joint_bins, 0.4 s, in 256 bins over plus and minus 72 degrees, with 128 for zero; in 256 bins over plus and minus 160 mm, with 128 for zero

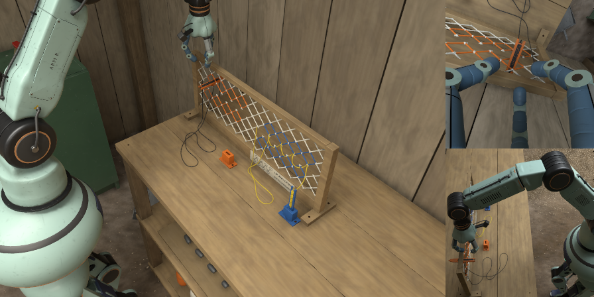R joints -9 27 80 1 67 -72, 553 95 1110, 3 4 -100, 17 99 4, 40, tips 0 -36 147, 21 12 147, -21 12 147. Torso joints 308. Base. Camera -58 -832 1742, 44 59 -68, 80 -60 -1

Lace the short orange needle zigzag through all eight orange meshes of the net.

127 117 158 126 100 216 72 128 128 128 128 128 128 128 128 128 128 128 128 128
